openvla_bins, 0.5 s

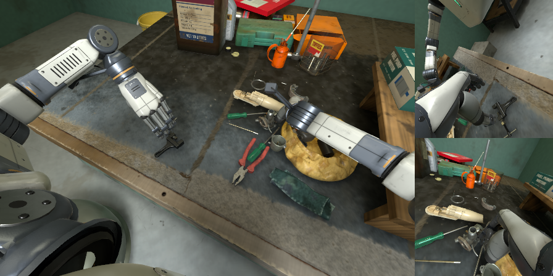R 241 -73 658, -20 28 94, 67 -66 34, 0, tips 21 44 80, 17 48 124, 6 44 75, -10 40 66, -22 39 59. L -151 -39 542, 13 49 86, -64 -62 45, 76, tips 15 -1 124, 21 -92 125, 4 -93 125, -13 -93 122, -28 -94 107. Camera 556, 0 -60 -80

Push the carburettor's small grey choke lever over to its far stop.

127 135 143 128 128 128 0 128 128 128 128 128 128 128 128 128 128 128 128 128 128 128 128 128 128 128 128 128 203 128 128 128 128 128 128 128 128 128 128 128 128 128 128 128
